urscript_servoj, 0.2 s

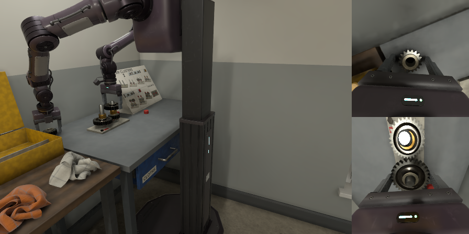R joints 77 10 -110 89 -67 -13 79, 393 5 904, 0 0 -100, 100 0 0, 98. L joints 64 40 -104 64 -38 -5 88, 568 276 820, 24 -11 -96, -43 -90 0, 82. Torso joints 875. Base. Camera -457 893 1237, 43 -84 -32, -89 -45 -1
servoj([1.3371, 0.1748, -1.9236, 1.5578, -1.1713, -0.2292, 1.3793]) # right
rq_move(29) # right
servoj([1.1227, 0.6981, -1.8195, 1.1138, -0.6695, -0.0789, 1.5404]) # left
rq_move(66) # left
set_torso([0.875])
set_base([0.000, 0.000, 0.0000])

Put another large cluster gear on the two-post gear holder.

servoj([1.3352, 0.1741, -1.9244, 1.5556, -1.1700, -0.2314, 1.3777]) # right
rq_move(52) # right
set_base([0.000, 0.000, -0.0001])
